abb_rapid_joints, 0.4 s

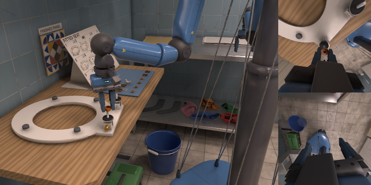R joints 50 -8 118 0 -110 -15, 270 -442 112, 0 0 -100, -57 -82 0, 94. L joints 86 7 101 0 -108 -100, 106 607 108, 0 0 -100, -25 -97 0, 25. Torso joints 831. Base. Camera -577 928 509, 75 -50 -42, -56 -83 -2
T_ROB_R: MoveAbsJ [50.1,-8.3,118.4,0.0,-110.0,-15.4], vmax, fine, tool0;
T_ROB_R: g_MoveTo 94.0;
T_ROB_L: MoveAbsJ [86.1,6.7,101.1,-0.1,-108.1,-100.4], vmax, fine, tool0;
T_ROB_L: g_MoveTo 24.7;
Set_torso [831.1];
Set_base [0.0,0.0,0.0];

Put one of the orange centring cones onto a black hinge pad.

T_ROB_L: MoveAbsJ [86.0,6.8,99.4,-0.1,-106.5,-100.3], vmax, fine, tool0;
T_ROB_L: g_MoveTo 0.4;
Set_base [-0.1,0.1,0.0];
